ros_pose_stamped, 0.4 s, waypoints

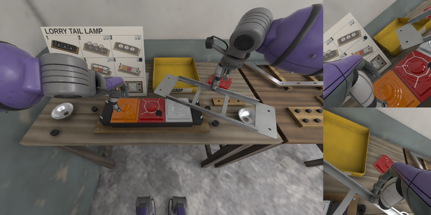R 501 -218 103, -26 10 -96, 86 -42 -28, 0, tips 15 39 124, 23 52 124, 6 52 125, -10 43 56. L 427 150 98, 0 1 -100, -99 11 0, 55, tips 15 -12 124, 24 -82 125, 7 -82 125, -10 -40 66. Base. Head 0 54. Camera 155 0 436, 58 0 -81, 0 -100 0
right_pose: {position: {x: 0.5014, y: -0.2175, z: 0.1031}, orientation: {x: -0.838, y: -0.527, z: 0.086, w: 0.114}}
right_gripper: {position: 0.0000}
right_thumb: {thumb_x: 0.0147, thumb_y: 0.0389, thumb_z: 0.1236}
right_index: {index_x: 0.0230, index_y: 0.0521, index_z: 0.1244}
right_middle: {middle_x: 0.0058, middle_y: 0.0524, middle_z: 0.1250}
right_ring: {ring_x: -0.0099, ring_y: 0.0432, ring_z: 0.0559}
left_pose: {position: {x: 0.4268, y: 0.1503, z: 0.0978}, orientation: {x: -0.668, y: 0.744, z: 0.003, w: 0.001}}
left_gripper: {position: 0.0554}
left_thumb: {thumb_x: 0.0145, thumb_y: -0.0116, thumb_z: 0.1243}
left_index: {index_x: 0.0240, index_y: -0.0821, index_z: 0.1252}
left_middle: {middle_x: 0.0065, middle_y: -0.0820, middle_z: 0.1255}
left_ring: {ring_x: -0.0099, ring_y: -0.0404, ring_z: 0.0660}
base: {forward: 0.0000, left: 0.0000, turn_left: 0.000}
head: {pan: -0.001, tilt: 0.948}

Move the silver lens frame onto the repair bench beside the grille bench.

right_pose: {position: {x: 0.5063, y: -0.3013, z: 0.1042}, orientation: {x: -0.897, y: -0.417, z: 0.075, w: 0.127}}
right_gripper: {position: 0.0003}
right_thumb: {thumb_x: 0.0223, thumb_y: 0.0834, thumb_z: 0.0947}
right_index: {index_x: 0.0180, index_y: 0.0312, index_z: 0.1134}
right_middle: {middle_x: 0.0041, middle_y: 0.0289, middle_z: 0.1094}
right_ring: {ring_x: -0.0099, ring_y: 0.0433, ring_z: 0.0559}
left_pose: {position: {x: 0.4272, y: 0.1490, z: 0.0978}, orientation: {x: -0.667, y: 0.745, z: 0.001, w: -0.002}}
left_gripper: {position: 0.0556}
left_thumb: {thumb_x: 0.0146, thumb_y: -0.0117, thumb_z: 0.1243}
left_index: {index_x: 0.0240, index_y: -0.0823, index_z: 0.1252}
left_ring: {ring_x: -0.0099, ring_y: -0.0405, ring_z: 0.0653}
base: {forward: 0.0001, left: -0.0001, turn_left: 0.000}
head: {pan: -0.001, tilt: 0.946}
